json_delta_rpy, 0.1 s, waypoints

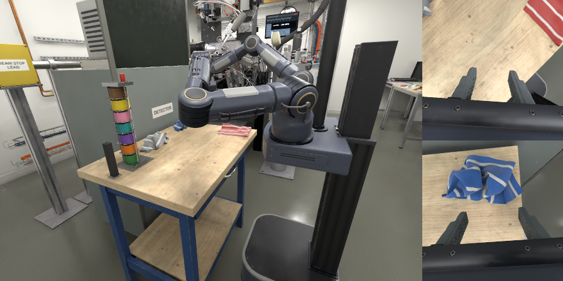R 704 -254 992, 41 0 -91, 0 -100 0, 80. L 458 101 1053, 17 -34 -92, -75 -65 10, 50. Base. Camera 20 907 1247, 42 -83 -37, -90 -44 -3

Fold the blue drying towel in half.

{"right": {"position": {"x": 0.3, "y": -0.5, "z": 0.0}, "rotation": {"roll": 0.1, "pitch": 0.5, "yaw": -0.1}}, "left": {"position": {"x": -0.7, "y": 0.0, "z": 0.3}, "rotation": {"roll": 0.2, "pitch": -0.2, "yaw": -0.5}}, "base": {"forward": 1.9, "left": 0.0, "turn_left": 0.0}}
